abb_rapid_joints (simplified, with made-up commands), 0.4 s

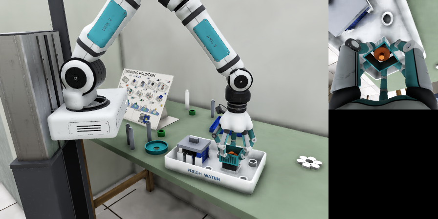R joints 8 32 112 1 37 25, 546 -63 79, -1 1 -100, 83 -55 -1, 61, tips 0 -43 146, 37 -13 145, 20 30 145, -19 30 145, -37 -13 145. Torso joints 689. Base. Camera 310 -798 506, 1 94 -34, 100 -2 -4
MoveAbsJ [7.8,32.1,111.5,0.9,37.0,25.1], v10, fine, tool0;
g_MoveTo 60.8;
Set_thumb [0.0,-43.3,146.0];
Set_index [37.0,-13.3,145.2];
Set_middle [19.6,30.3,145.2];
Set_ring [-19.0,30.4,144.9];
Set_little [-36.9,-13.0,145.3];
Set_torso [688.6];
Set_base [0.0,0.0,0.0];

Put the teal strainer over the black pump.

MoveAbsJ [8.0,34.0,111.1,1.6,35.7,24.7], v40, fine, tool0;
g_MoveTo 45.9;
Set_thumb [0.0,-13.6,133.8];
Set_index [2.0,-0.1,125.3];
Set_middle [21.7,-2.6,131.3];
Set_ring [-22.4,-2.5,131.0];
Set_little [-1.9,-0.3,126.3];
Set_base [0.2,0.0,0.0];
